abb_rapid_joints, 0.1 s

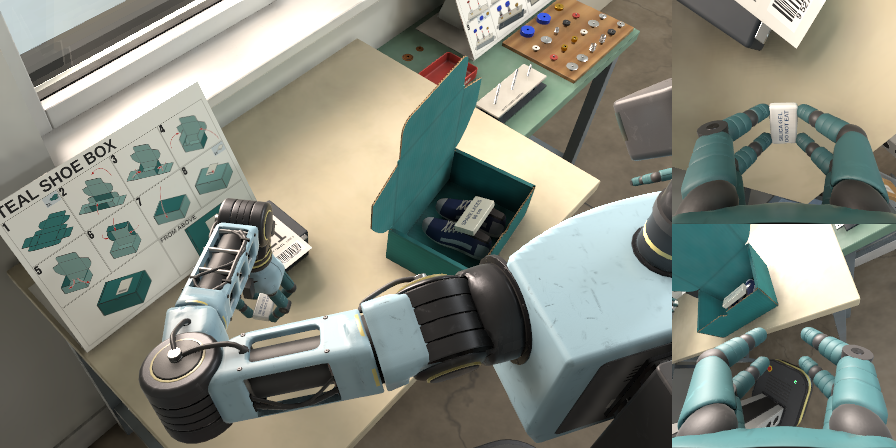R joints -22 18 40 124 76 -94 69, 362 -331 931, 47 57 -67, 33 -82 -47, 35, tips 19 -25 131, 19 25 131, -19 25 131, -19 -25 131. L joints 15 80 -35 111 76 -77 88, 374 381 861, -4 -4 -100, -50 -87 5, 26, tips 18 20 130, 19 -22 130, -19 -21 130, -19 21 130. Torso joints 733. Base. Camera -240 454 1866, 58 -19 -79, -30 -95 1
T_ROB_R: MoveAbsJ [-22.0,18.3,40.2,124.0,75.5,-93.7,69.0], vmax, fine, tool0;
T_ROB_R: g_MoveTo 34.6;
T_ROB_R: Set_thumb [18.6,-25.4,131.0];
T_ROB_R: Set_index [18.6,25.4,131.0];
T_ROB_R: Set_middle [-18.6,25.1,131.1];
T_ROB_R: Set_ring [-18.6,-24.9,130.9];
T_ROB_L: MoveAbsJ [15.2,79.6,-35.0,111.5,76.0,-76.8,87.6], vmax, fine, tool0;
T_ROB_L: g_MoveTo 25.8;
T_ROB_L: Set_thumb [18.3,20.3,130.2];
T_ROB_L: Set_index [18.6,-21.7,130.2];
T_ROB_L: Set_middle [-18.6,-20.8,130.2];
T_ROB_L: Set_ring [-18.6,21.1,130.2];
Set_torso [732.6];
Set_base [0.0,0.0,0.0];

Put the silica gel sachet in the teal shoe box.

T_ROB_R: g_MoveTo 35.1;
T_ROB_R: Set_thumb [18.6,-25.1,130.9];
T_ROB_R: Set_index [18.6,25.6,130.9];
T_ROB_R: Set_middle [-18.6,25.2,130.5];
T_ROB_R: Set_ring [-18.6,-25.2,131.0];
T_ROB_L: MoveAbsJ [15.2,78.2,-35.4,121.7,74.5,-78.6,94.5], vmax, fine, tool0;
T_ROB_L: g_MoveTo 11.0;
T_ROB_L: Set_thumb [18.3,13.2,128.1];
T_ROB_L: Set_index [18.6,-9.4,126.3];
T_ROB_L: Set_middle [-18.6,-8.3,126.2];
T_ROB_L: Set_ring [-18.6,8.2,126.0];
Set_base [0.0,-0.1,0.0];
